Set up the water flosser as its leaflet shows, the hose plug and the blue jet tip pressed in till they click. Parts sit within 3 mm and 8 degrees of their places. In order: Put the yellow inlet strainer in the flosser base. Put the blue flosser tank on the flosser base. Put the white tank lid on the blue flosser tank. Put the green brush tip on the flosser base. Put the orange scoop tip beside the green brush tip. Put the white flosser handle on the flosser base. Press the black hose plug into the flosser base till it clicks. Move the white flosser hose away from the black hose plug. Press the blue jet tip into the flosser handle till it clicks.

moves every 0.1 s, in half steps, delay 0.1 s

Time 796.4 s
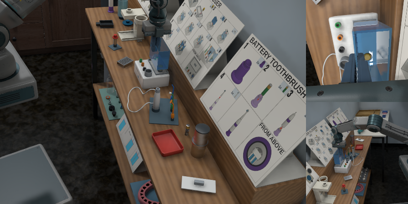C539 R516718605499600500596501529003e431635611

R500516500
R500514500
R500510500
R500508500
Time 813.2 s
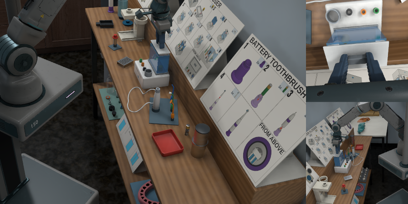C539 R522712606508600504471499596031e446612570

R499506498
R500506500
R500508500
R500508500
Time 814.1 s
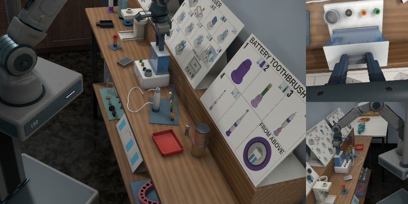C539 R522715606508600504471498596031e447613570

R500500500500500500513
R500498500
R497486499e492496501
R497472497e487490499
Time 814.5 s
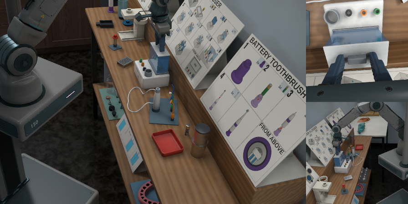C539 R522714606508600504471499596044e447613570

R499466492
R503470481
R510480452501504502500
R517492423499510503497
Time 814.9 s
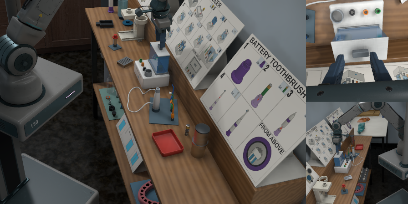C539 R522708603508600504471498596044e444610569

R525502402499514503500
R526514395499518503492
R527522392499520503500
R525526393497520503494
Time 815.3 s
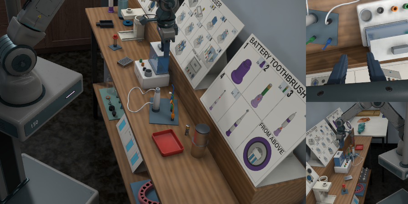C539 R527709583507600503482498598033e447608562

R528530394497520503500
R528538398499520503500
R526548404499518503500
R522554416499514503500
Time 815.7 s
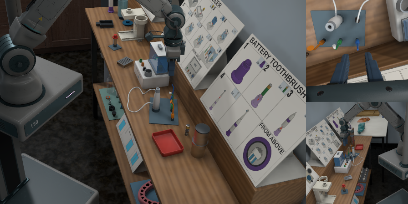C539 R532717560505600501497499600027e453610555

R516558443498508501500
R511560469500504500500e531530502
R506562489500502500500e529532507
R504562498
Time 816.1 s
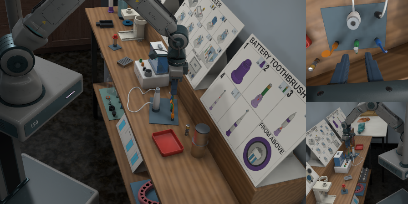C539 R535729550504600501502499600027e461616552

R502550499
R500532500
R500514500
R500506500
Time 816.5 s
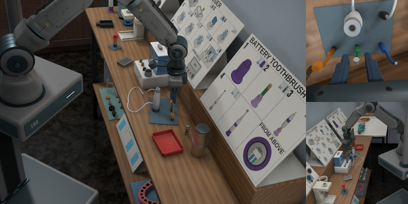C539 R535739550504600500503500600027e466622553

hold
hold
R500508500
R500520500
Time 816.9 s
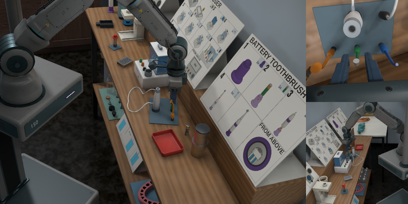C539 R535739549504600500503500600027e466622553

R500528500
R501530502
R501528502
R502522499
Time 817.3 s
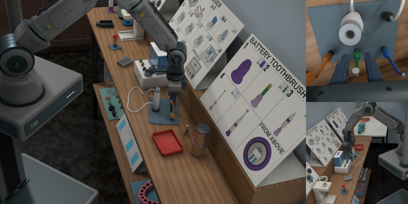C539 R535745550504600500503500600027e468625553

R502512499
R500506500
hold
hold
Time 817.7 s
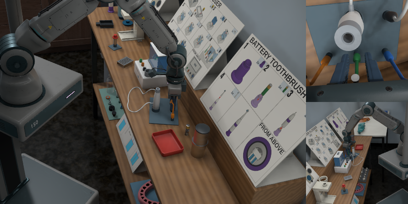C539 R536748550504600500503500600027e470627553

R499498498499500498473
hold
R500500500500500500500
hold
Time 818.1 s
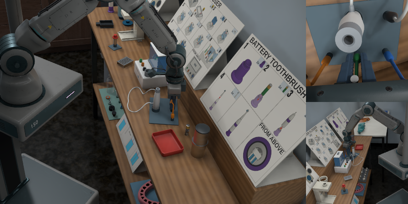C539 R536748550504600500503500600012e470626553

R500498500
R498488501
R498474501
R496454502
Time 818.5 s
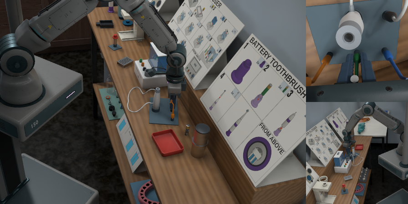C539 R535746550504600500503500600012e469626553

R490438507500498500500
R477426521501494502500
R461424537499492503500
R444434553499490503500
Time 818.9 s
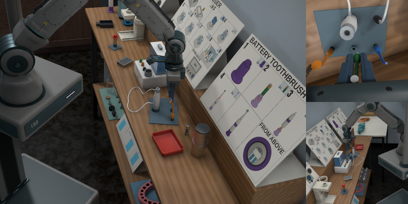C539 R532733553504600501500499600012e463618553

R436446567499488503500
R433460577501486502500e442464527
R437472585501484502500
R440484592499484503500
